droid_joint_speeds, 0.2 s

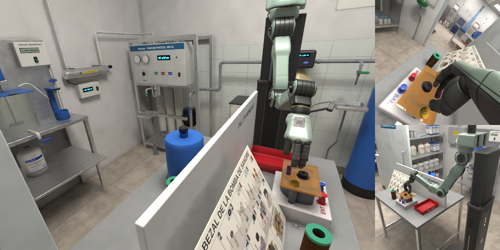R joints -15 22 95 -9 -83 14, 687 150 178, -3 0 -100, 100 -1 -3, 36, tips 19 29 149, 31 83 150, 8 84 150, -13 49 80. Torso joints 737. Base. Camera 1381 85 576, -80 -46 -38, -47 88 -5

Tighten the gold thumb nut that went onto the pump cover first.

[0.18, 0.14, -0.20, 0.51, 0.12, -0.78, 0.69, 0.000, 0.000, 0.000, 0.000, 0.000, 0.000, 0.000, 0.000, 0.000, 0.000, 0.000, 0.000, 0.000, 0.000, 0.000, 0.00]
